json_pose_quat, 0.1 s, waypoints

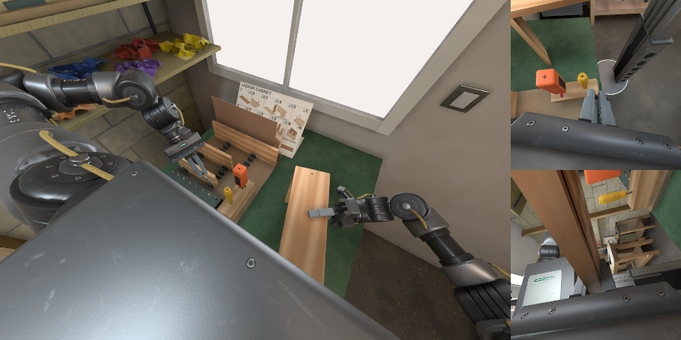R 355 0 256, -63 78 0, 1 0 -100, 15. L 272 363 292, -13 -62 -77, -95 31 -9, 7. Base. Head 34 55. Camera 109 40 762, 47 32 -82, 56 -83 0
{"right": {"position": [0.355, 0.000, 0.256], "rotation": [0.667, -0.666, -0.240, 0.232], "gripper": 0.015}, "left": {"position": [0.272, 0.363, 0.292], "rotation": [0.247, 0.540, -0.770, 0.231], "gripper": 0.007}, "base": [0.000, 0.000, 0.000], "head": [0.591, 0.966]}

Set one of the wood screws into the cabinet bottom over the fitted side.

{"right": {"position": [0.354, -0.001, 0.256], "rotation": [0.669, -0.664, -0.240, 0.232], "gripper": 0.000}, "left": {"position": [0.289, 0.355, 0.324], "rotation": [0.264, 0.534, -0.765, 0.246], "gripper": 0.000}, "head": [0.583, 0.966]}
